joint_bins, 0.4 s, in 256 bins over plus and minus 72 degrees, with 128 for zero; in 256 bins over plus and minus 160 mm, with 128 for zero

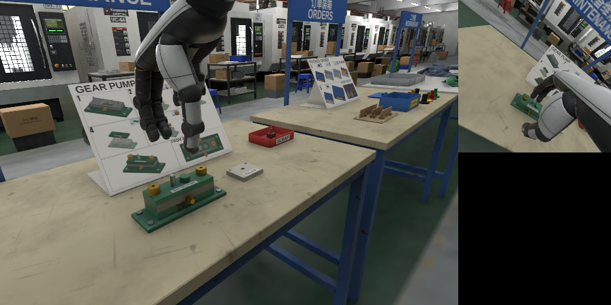R joints -36 2 110 -36 42 29, 547 311 211, 0 0 -100, 98 20 0, 70, tips 21 21 177, 34 112 178, 9 112 178, -14 57 94, -30 56 84. Torso joints 467. Camera 150 441 336, 80 -47 -36, -52 -86 -4

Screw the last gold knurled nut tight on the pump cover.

done
